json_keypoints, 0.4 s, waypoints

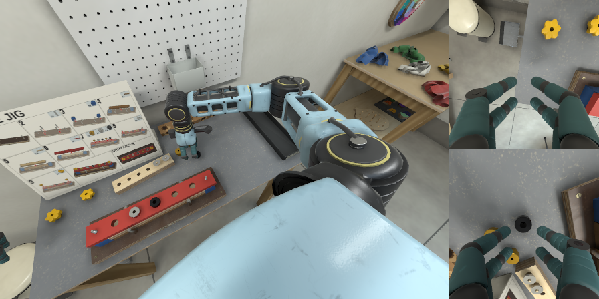R 467 -173 53, 0 1 -100, -85 53 0, 38, tips 19 -27 131, 19 27 131, -19 27 131, -19 -27 131. L 465 372 121, 0 0 -100, -5 -100 0, 20, tips 19 18 131, 19 -18 131, -19 -18 131, -19 18 131. Base. Camera 109 -46 577, 43 -37 -82, -64 -76 0
{"right": {"points": [466.8, -174.0, 172.6, 491.2, -188.6, 52.5, 442.3, -157.8, 52.7], "thumb": [18.8, -27.3, 131.1], "index": [18.6, 26.6, 130.8], "middle": [-18.6, 26.8, 131.1], "ring": [-18.6, -26.7, 131.4]}, "left": {"points": [464.8, 372.0, 240.9, 463.7, 351.8, 121.0, 465.7, 391.9, 120.9], "thumb": [18.6, 18.0, 131.4], "index": [18.6, -18.3, 130.7], "middle": [-18.6, -17.9, 131.4], "ring": [-18.6, 18.0, 131.4]}, "base": [0.0, 0.0, 0.000]}

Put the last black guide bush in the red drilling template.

{"right": {"points": [466.8, -174.4, 146.2, 491.6, -189.1, 26.2, 442.6, -158.6, 26.2], "index": [18.6, 26.7, 130.7], "middle": [-18.6, 26.6, 131.0], "ring": [-18.6, -26.7, 131.3]}, "left": {"points": [464.2, 371.8, 241.2, 463.1, 351.5, 121.3, 465.1, 391.8, 121.2], "thumb": [18.6, 18.2, 131.7], "index": [18.6, -19.1, 130.8], "middle": [-18.6, -17.8, 131.5], "ring": [-18.6, 17.6, 131.6]}, "base": [0.1, 0.0, 0.000]}
